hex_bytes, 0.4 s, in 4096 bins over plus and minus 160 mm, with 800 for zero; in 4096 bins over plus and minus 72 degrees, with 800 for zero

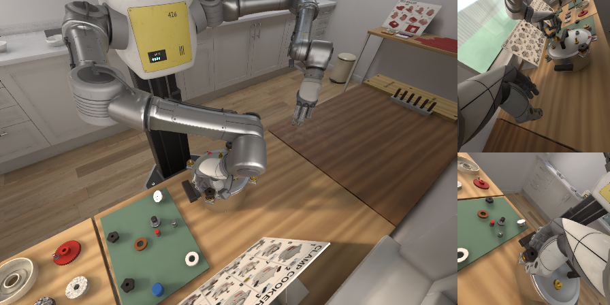R -47 542 371, 0 100 0, -82 0 58, 40, tips 14 23 134, 26 79 135, 7 79 135, -11 44 71. L 269 472 655, 0 100 0, 30 0 96, 32, tips 15 -27 135, 26 -74 136, 7 -75 136, -11 -43 71. Base. Camera 703, 1 71 71, 100 -2 0

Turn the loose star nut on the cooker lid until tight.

812808804801802611B7F80E84D8008007B48008007A88008008008008047FC7FE800800800B20800800800800800800800800800800800800800800800
